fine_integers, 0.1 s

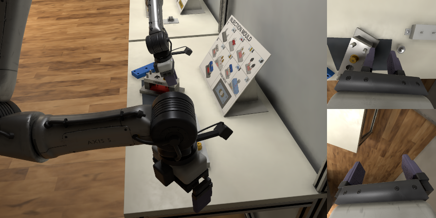R 308 -429 275, 8 4 -100, 71 -70 3, 94. L 229 213 121, 30 2 -95, 5 -100 0, 33. Base. Camera 327 -777 738, -11 78 -61, 99 11 -4
30790,-42885,27496,-28901,-12112,-1475,9400,22860,21298,12064,-30945,-822,-4716,3333,0,0,0

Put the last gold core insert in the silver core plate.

30785,-42891,27501,-28894,-12110,-1481,9400,24749,16724,11563,-31148,1620,-4750,3332,0,-3,-1
